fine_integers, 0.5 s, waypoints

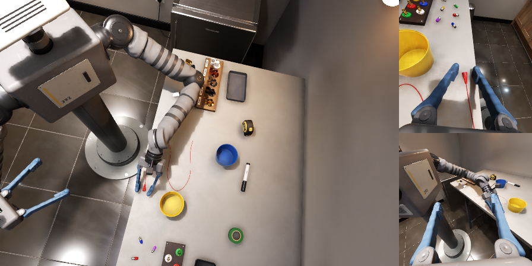R 340 -225 282, -10 96 -25, 99 11 3, 124. L 520 -44 20, 38 -67 -64, -87 -49 0, 35. Camera 655 -17 1054, -16 30 -94, 66 74 12
33989,-22460,28170,-12906,-14761,-10366,12400,52016,-4372,2028,21756,-12661,10105,3506

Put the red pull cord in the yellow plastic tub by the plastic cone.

33991,-22466,28165,-12904,-14756,-10369,12400,52041,-4458,1876,21759,-12656,10120,2566
